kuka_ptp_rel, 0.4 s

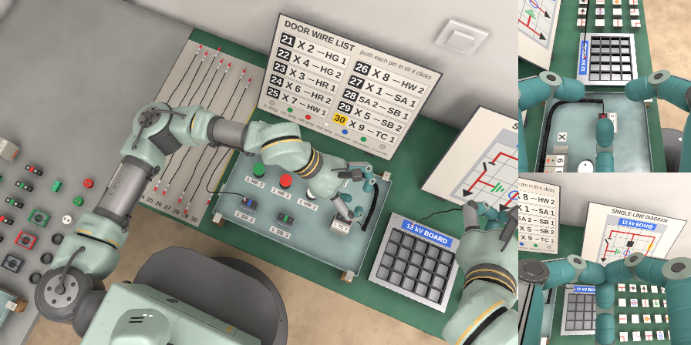R joints 135 70 -81 121 -140 121 -64, 449 -386 533, 81 -14 -57, -28 -94 -17, 3, tips 0 -7 132, 8 3 131, -10 6 132. L joints 82 8 -68 98 -113 68 -80, 449 -213 304, 0 -81 -59, -85 -31 42, 40, tips 0 28 133, 24 -14 133, -24 -14 132. Torso joints 385. Base. Camera 191 -98 1196, 24 11 -96, 41 -91 0

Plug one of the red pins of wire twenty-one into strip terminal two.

R: PTP_REL {A1 -0.14, A2 -0.77, A3 0.25, A4 -0.78, A5 -0.19, A6 -0.37, A7 0.51}
R: GRIP(0.0)
L: PTP_REL {A1 0.07, A2 -3.03, A3 -0.49, A4 -3.26, A5 -0.43, A6 -1.33, A7 -0.26}
L: GRIP(40.4)
